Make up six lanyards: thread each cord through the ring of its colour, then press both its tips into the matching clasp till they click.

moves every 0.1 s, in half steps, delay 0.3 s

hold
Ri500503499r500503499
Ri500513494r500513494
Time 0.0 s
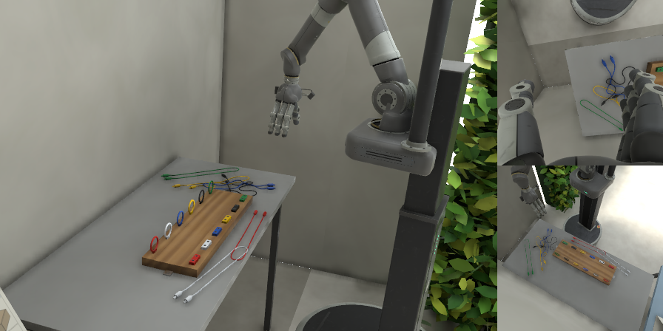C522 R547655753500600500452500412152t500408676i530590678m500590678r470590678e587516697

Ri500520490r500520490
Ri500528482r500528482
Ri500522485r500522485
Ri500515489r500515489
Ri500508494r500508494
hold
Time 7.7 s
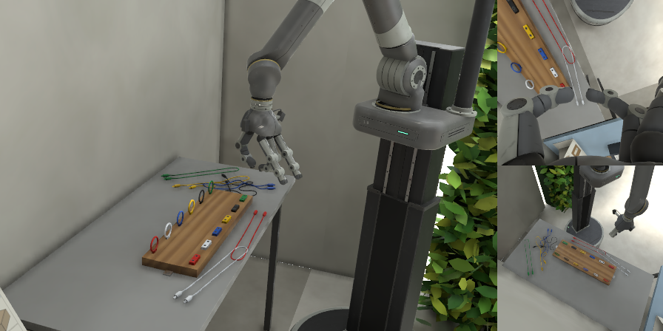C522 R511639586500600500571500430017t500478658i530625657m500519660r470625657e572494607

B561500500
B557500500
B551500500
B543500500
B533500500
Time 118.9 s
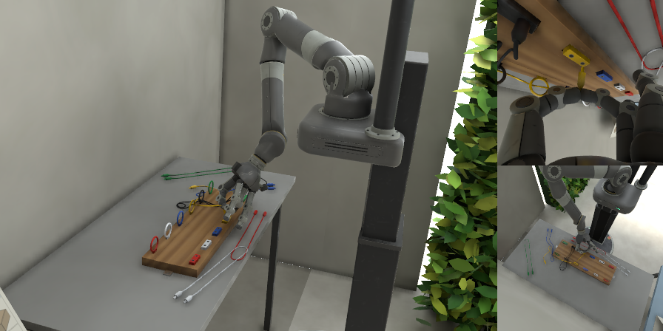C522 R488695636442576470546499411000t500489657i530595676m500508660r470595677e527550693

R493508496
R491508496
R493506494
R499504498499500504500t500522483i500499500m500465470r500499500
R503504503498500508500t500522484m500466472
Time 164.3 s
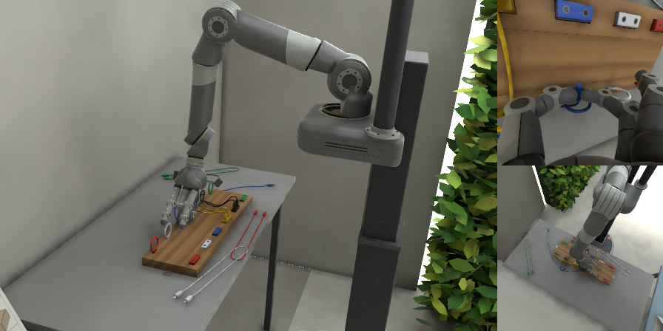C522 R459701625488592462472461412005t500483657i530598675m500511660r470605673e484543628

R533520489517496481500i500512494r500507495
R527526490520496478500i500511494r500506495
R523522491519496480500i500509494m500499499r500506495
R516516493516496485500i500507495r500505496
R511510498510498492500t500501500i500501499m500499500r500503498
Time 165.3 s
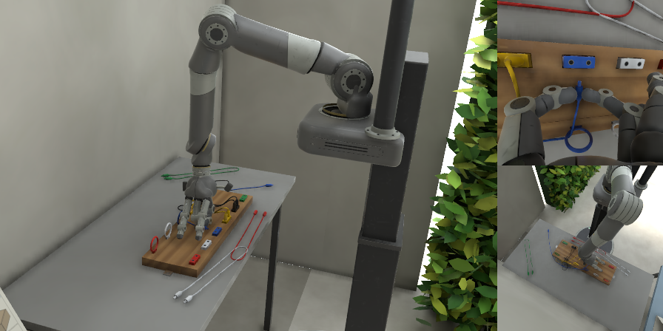C522 R473707621507597476470479407006t500483658i530612667m500513661r470616665e481545611

R500500500t500498500i500510492m500505499r500507494
Ri500512491r500509493
Ri500510492r500508494
Ri500507494r500505496
Rr500502498
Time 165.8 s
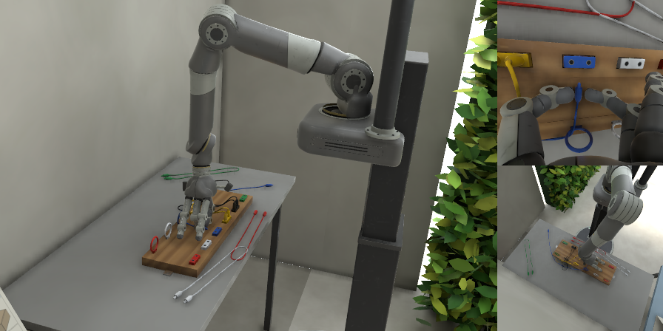C522 R473707621507597476471479407017t500478658i530613667m500518661r470616664e481545611

Ri500502498
R500496500
R500492500r500503497
R496486501504500501500
R489482504510502502500r500505496
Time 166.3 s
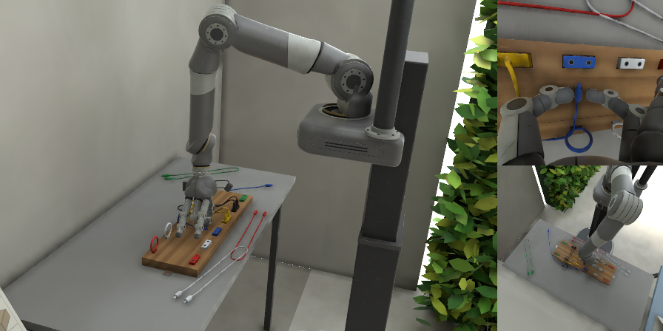C522 R473707621507597476471479407018t500478658i530623658m500520660r470622659e481545611

R485482505515502506500
R478484505520502509500r500503497
R475486509522502509500
R482492506517500508500
R489496504509500504500
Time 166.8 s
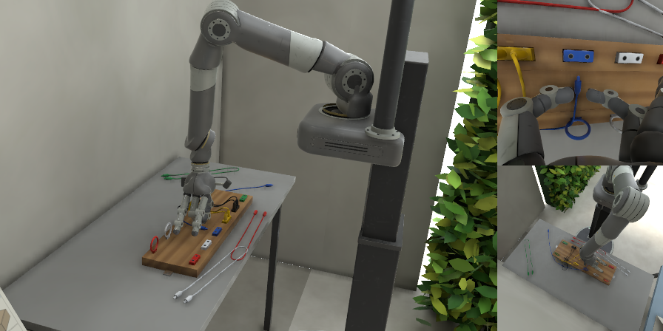C522 R471703622505598481470483406018t500478658i530624657m500520660r470623658e483541606

hold
hold
hold
hold
R500508500504502501500
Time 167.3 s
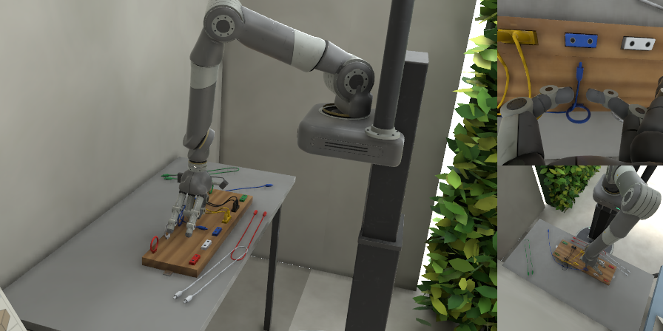C522 R467701624499600495470495405018t500478658i530624657m500520660r470625657e485538600

R500516500506504499500
R500522498507502497500
R500524500507502497500
R500522500
R500518500t500504500m500496500
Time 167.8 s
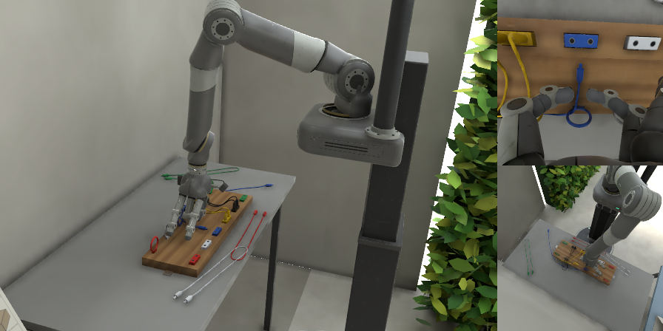C522 R467703624499600497468497405018t500478658i530624657m500520660r470625657e484540598

R500512500t500505500m500495500
R500508500
Rt500504500m500495500
Rm500496501
Rt500503501m500496501
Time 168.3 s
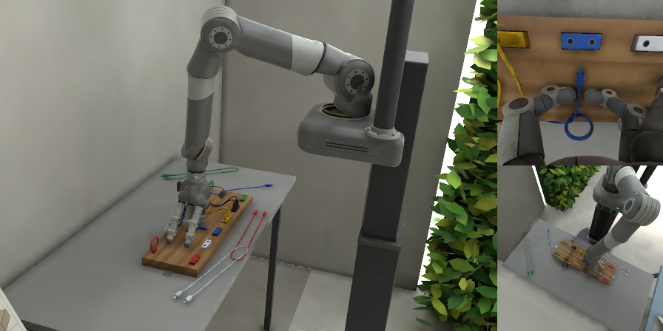C522 R467708624500600500468500405011t500481657i530624657m500516660r470625657e483545596

Rt500503501m500496501
Rt500503501m500496501
Rt500504500m500496500
Rt500504500m500496500
Rt500504500m500495500
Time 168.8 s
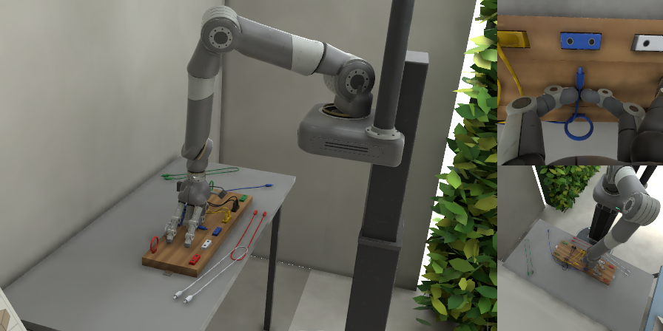C522 R467708624500600500467500405002t500485657i530624657m500510660r470625657e483545596

Rt500504500
Rt500503498i500499501m500493497r500499501
R500502500t500513491i500494505m500478485r500494505
R500496500t500522484i500493506m500467472r500493506
R500484500t500525481i500492506m500464467r500493506
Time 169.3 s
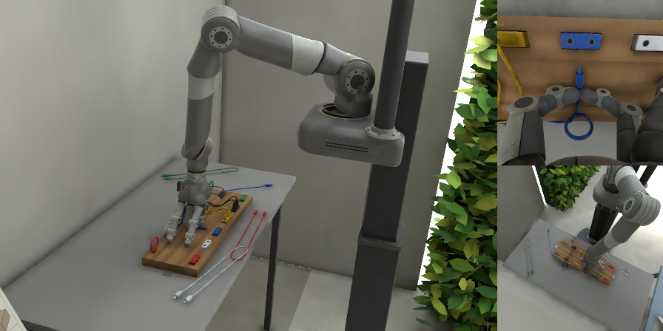C522 R467708624500600500467500405000t500487658i530624657m500508660r470625657e483545596

R502472500i500492506m500464468r500492506
R502472500i500492506r500492506
R500478500i500492505r500492506
R500488500i500492505r500492505
Ri500492505r500492505
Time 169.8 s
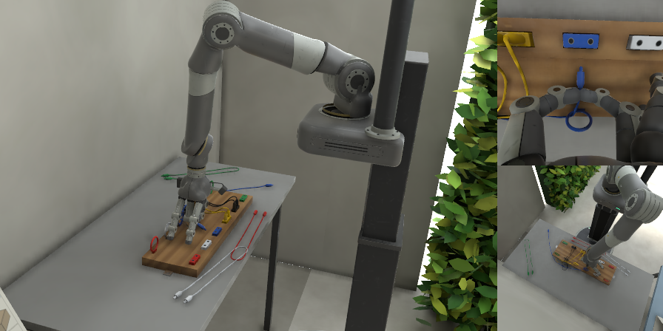C522 R467704624500600500467500405000t500489657i530615665m500507660r470616664e484542595

Ri500492505r500492505
Ri500492505r500492505
Ri500493503r500493504
Rr500496502
Ri500497501
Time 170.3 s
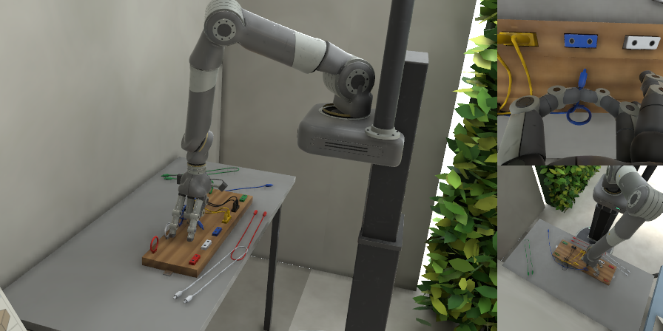C522 R467702624500600500468500405000t500489657i530603673m500507660r470604672e485540594

Ri500497501r500499500
Rr500498500
Rr500498501
R500498500r500497501
R502492499
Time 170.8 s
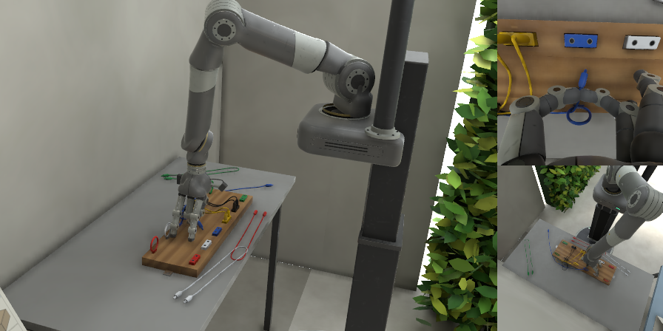C522 R467702624500600500468500405000t500489657i530596676m500507660r470598675e485540594

R505486497501496502500
R508480494503488507500
R512478493502482509500
R512484495500478508500e508474516
R509490496500478508500
R508492494502478509500
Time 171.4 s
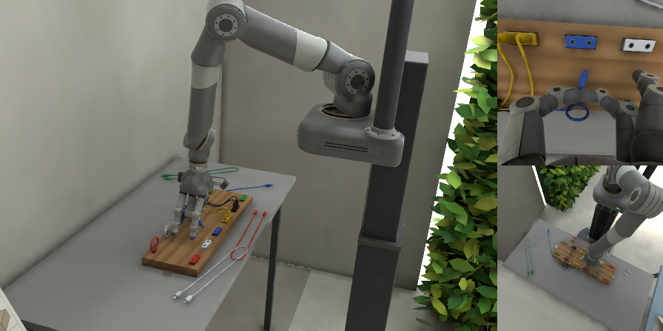C522 R468699623497600501472500404000t500489657i530594676m500507660r470594676e486536596

R510494494502476511500
R510494494500466516500
R510494494499458520500
R510494494499452522500
R510496492496448524500
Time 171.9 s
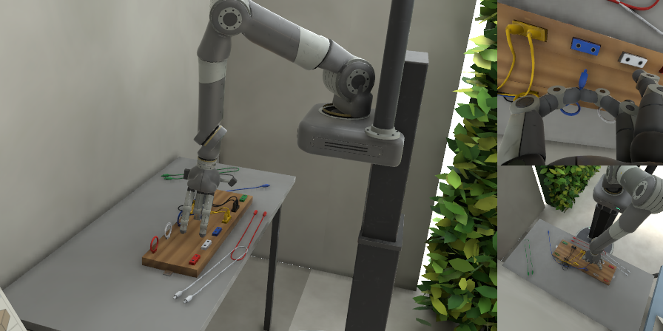C522 R470696621489599500493500400000t500489657i530594676m500507660r470595676e489533591

R512498493492448525500
R514498493490448524500
R514498493489448522500
R516498493485448521500e471542545
R517500490483450519500e473544553
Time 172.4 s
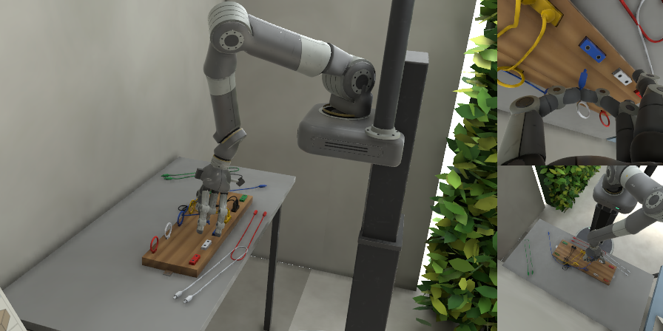C522 R473694619470595487538500408000t500489657i530594676m500507660r470595676e489543578

R520500486484454515500
R522500487486464509500
R524502485488476505500
R522504487493486504500
R514504491
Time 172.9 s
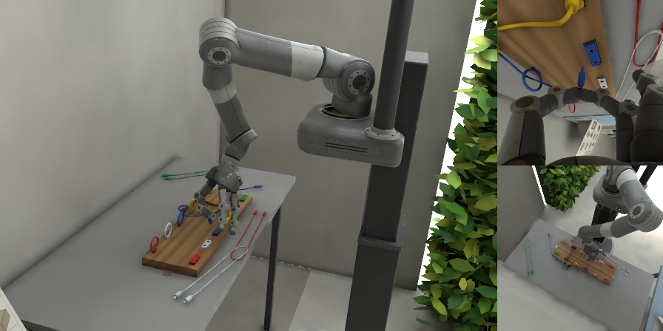C522 R477693615466585460577501436000t500489657i530594676m500507660r470595676e482553589

R508502494
hold
hold
hold
hold
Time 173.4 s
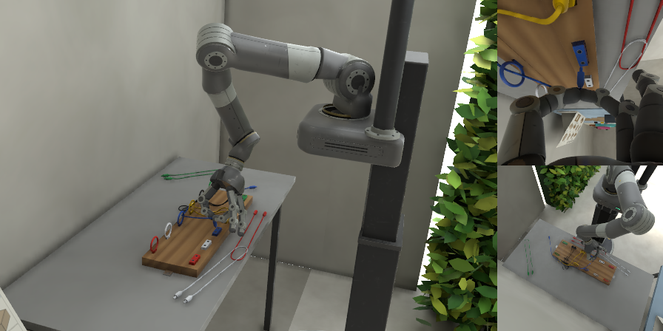C522 R481694612469582452584500446000t500489657i530594676m500507660r470595676e480557593

hold
hold
R500506502
R501512502
R502512500
R498510500
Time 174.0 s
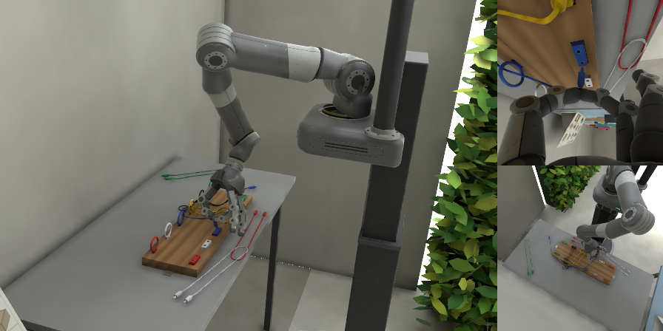C522 R482694612469582452584500446000t500489657i530594676m500507660r470595676e480557593

R497508497
R496508493
R496506493
R496506493
R497506493
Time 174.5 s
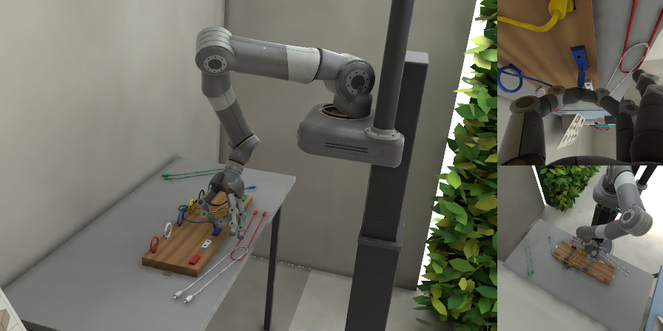C522 R481697612469582452584500446000t500489657i530594676m500507660r470595676e480559594

R499506498
R503504505493498504500
R510502511483500510500
R512502517476500515500e484542593
R512504519474500516500
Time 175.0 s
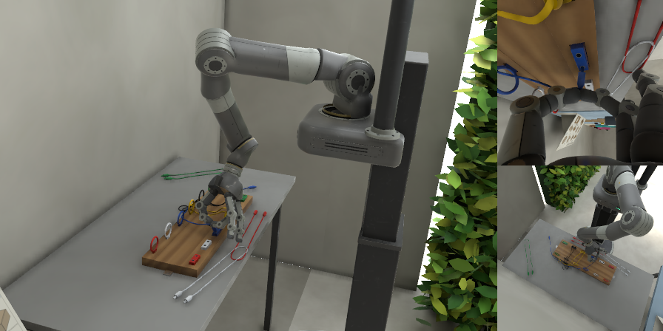C522 R480698610469582452584500446000t500489657i530594676m500507660r470595676e480560593

R511506515476500515500
R509508512481500512500t500522483m500465470
R506508508488500507500t500520485i500501500m500467474r500501500
Rt500519487i500503499m500470477r500503499
Rt500517489i500505498m500473480r500504498
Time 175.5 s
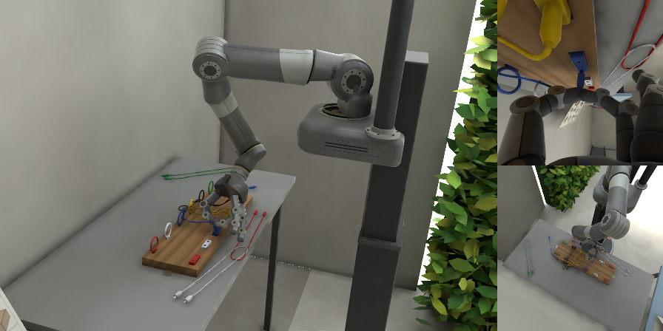C522 R482698613460566437584500446000t500489657i530594676m500507660r470595676e477569615

Rt500515490i500505497m500476483r500505497
Rt500513492i500506497m500479486r500506497
R498512500t500511494i500507496m500482489r500507496
R498518500t500509495i500507496m500485491r500507496
R500522500t500507496i500507496m500487493r500507496
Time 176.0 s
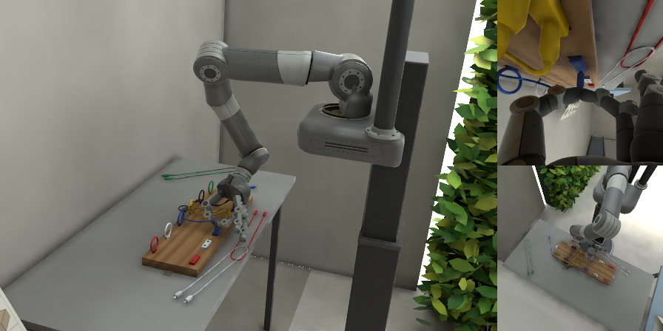C522 R483698614458562434585500447000t500489657i530598675m500507660r470598675e477571621

R500524500i500506496r500507496
R500518500t500508495i500505497m500485492
R501518502t500509495
Rm500484491
R501514504t500510495m500483491
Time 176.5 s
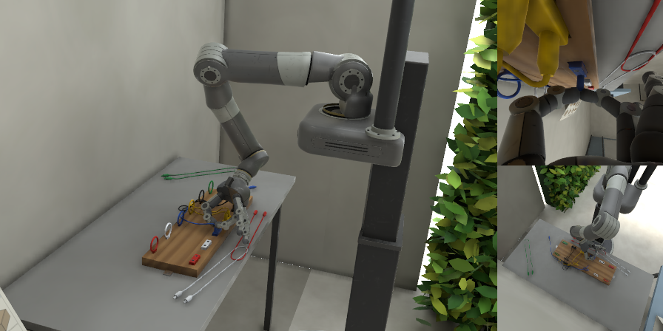C522 R483700613458562433585500447000t500488658i530608669m500509660r470608669e477573621

R501506504
R501498504t500511494m500482490
R500488502498502500500
R500482502t500512493i500499501m500481488r500499501
Rt500511494i500498501m500483490
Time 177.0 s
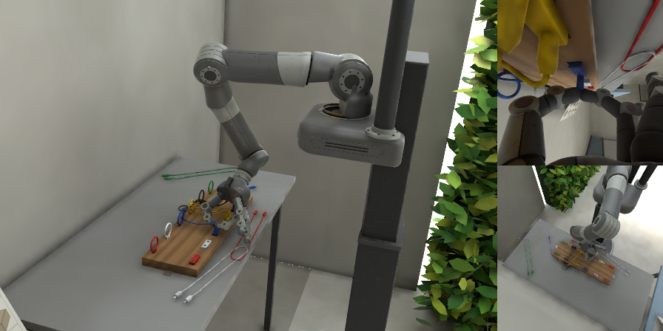C522 R483700614458562434585500447000t500488658i530611667m500508660r470611668e477573621

R500496500t500508495i500497502m500487492r500498501
Rt500506497m500490495r500498501
Rt500504498i500501500m500494497r500500499
Ri500502499r500502498
R500504498t500501498i500506496m500498497r500506496
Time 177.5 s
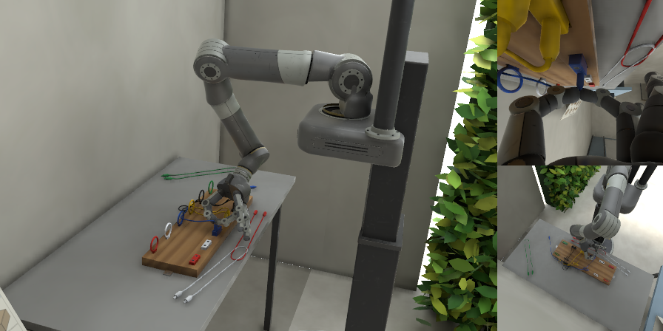C522 R483697614458562434584500446000t500488658i530609668m500508660r470610668e477571621

R500510498t500495499i500510492m500505499r500510494
Rt500491499i500513490m500510499r500511492
Rt500491500i500511492m500511500r500510492
hold
Rt500497500m500503500r500505496
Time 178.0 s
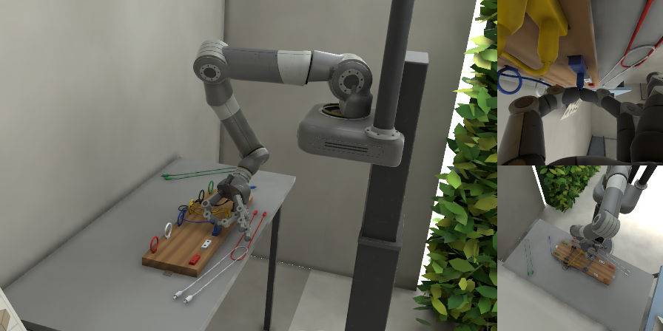C522 R483698614458562434584500446000t500487658i530614665m500509660r470615665e477572622

R501494502r500505496
R505488505r500503497
R506482510r500501499
R507480512r500501499
R507486516505500497500
